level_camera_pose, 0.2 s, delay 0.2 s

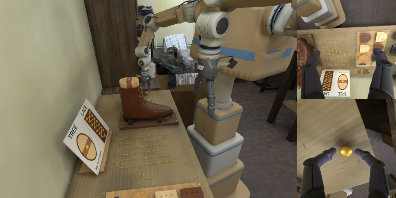R -45 615 1128, 0 100 0, 43 0 90, 45, tips 0 -33 146, 0 28 146. L 167 307 491, 0 100 0, 8 0 -100, 126, tips 0 75 146, 0 -74 147. Base. Camera 642, -2 51 86, 100 5 0
R489654532500600500543500590045t500500500i500500500 L542577373500600500508500400126t500500500i500500500 B500500500

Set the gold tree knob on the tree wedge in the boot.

R489654532500600500543500590034t500506500i500494500 L542577373500600501508501400126
